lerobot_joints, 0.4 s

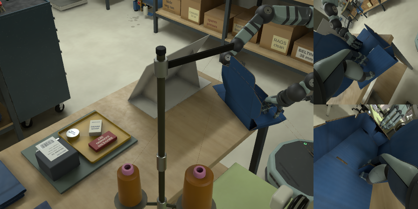R joints 100 22 46 65 16 -45 -101, 568 -101 833, -6 2 -100, 11 99 1, 0, tips 12 33 103, 17 42 103, 3 44 103, -11 46 101. L joints 114 36 51 87 28 -36 -104, 529 134 911, 0 1 -100, -14 99 1, 33, tips 12 -22 105, 18 -71 107, 3 -65 108, -11 -59 102. Torso joints 693. Base. Camera 1305 1030 1808, -23 -76 -61, -96 30 -1
{"right_j1.pos": 100.1, "right_j2.pos": 21.6, "right_j3.pos": 46.0, "right_j4.pos": 64.5, "right_j5.pos": 16.0, "right_j6.pos": -44.6, "right_j7.pos": -101.3, "right_grip.pos": 0, "right_thumb_x.pos": 12.3, "right_thumb_y.pos": 33.4, "right_thumb_z.pos": 102.9, "right_index_x.pos": 17.4, "right_index_y.pos": 42.1, "right_index_z.pos": 103.2, "right_middle_x.pos": 3.1, "right_middle_y.pos": 44.1, "right_middle_z.pos": 102.7, "right_ring_x.pos": -10.8, "right_ring_y.pos": 45.8, "right_ring_z.pos": 101.4, "left_j1.pos": 114.3, "left_j2.pos": 35.5, "left_j3.pos": 50.7, "left_j4.pos": 87.2, "left_j5.pos": 28.2, "left_j6.pos": -35.8, "left_j7.pos": -104.3, "left_grip.pos": 42, "left_thumb_x.pos": 12.4, "left_thumb_y.pos": -22.0, "left_thumb_z.pos": 104.6, "left_index_x.pos": 18.2, "left_index_y.pos": -70.8, "left_index_z.pos": 107.2, "left_middle_x.pos": 3.0, "left_middle_y.pos": -65.4, "left_middle_z.pos": 108.3, "left_ring_x.pos": -10.9, "left_ring_y.pos": -58.7, "left_ring_z.pos": 102.4, "t1.pos": 693.0, "forward.pos": 0.0, "left.pos": 0.0, "turn_left.pos": 0.0}

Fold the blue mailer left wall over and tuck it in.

{"right_j1.pos": 97.5, "right_j2.pos": 20.6, "right_j3.pos": 45.3, "right_j4.pos": 62.3, "right_j5.pos": 15.7, "right_j6.pos": -45.0, "right_j7.pos": -101.7, "right_grip.pos": 0, "right_thumb_x.pos": 16.8, "right_thumb_y.pos": 62.8, "right_thumb_z.pos": 86.1, "right_index_x.pos": 16.2, "right_index_y.pos": 27.5, "right_index_z.pos": 95.5, "right_middle_x.pos": 3.7, "right_middle_y.pos": 37.8, "right_middle_z.pos": 99.8, "right_ring_x.pos": -10.4, "right_ring_y.pos": 43.0, "right_ring_z.pos": 100.3, "left_j1.pos": 114.9, "left_j2.pos": 34.8, "left_j3.pos": 50.7, "left_j4.pos": 86.4, "left_j5.pos": 28.7, "left_j6.pos": -36.8, "left_j7.pos": -103.9, "left_grip.pos": 29, "left_thumb_x.pos": 12.9, "left_thumb_y.pos": -22.8, "left_thumb_z.pos": 104.5, "left_index_x.pos": 18.1, "left_index_y.pos": -57.9, "left_index_z.pos": 105.2, "left_middle_x.pos": 3.1, "left_middle_y.pos": -58.1, "left_middle_z.pos": 105.5, "left_ring_x.pos": -10.3, "left_ring_y.pos": -58.1, "left_ring_z.pos": 102.0, "t1.pos": 692.3, "forward.pos": 0.0, "left.pos": 0.0, "turn_left.pos": 0.0}
